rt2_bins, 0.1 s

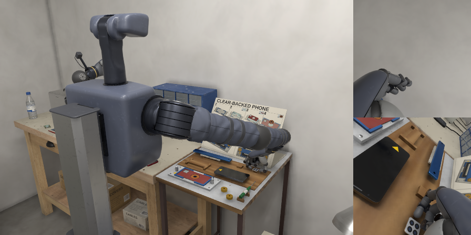R 624 -255 9, 0 0 -100, 1 100 0, 20, tips 17 23 106, 17 71 107, 6 44 74, -10 40 66, -22 40 60. L 433 406 526, 71 -68 17, -67 -73 -14, 96, tips 15 12 123, 21 -106 124, 4 -106 125, -13 -107 122, -28 -104 102. Base. Camera -552 -718 701, 74 59 -32, 61 -79 -4

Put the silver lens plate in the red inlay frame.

0 128 128 128 128 128 128 202 128 128 128 128 128 128 128 128 128 128 128 128 128 128 128 128 128 128 128 128 128 0 128 128 128 128 128 128 128 128 128 128 128 128 128 128 128 128 128 128
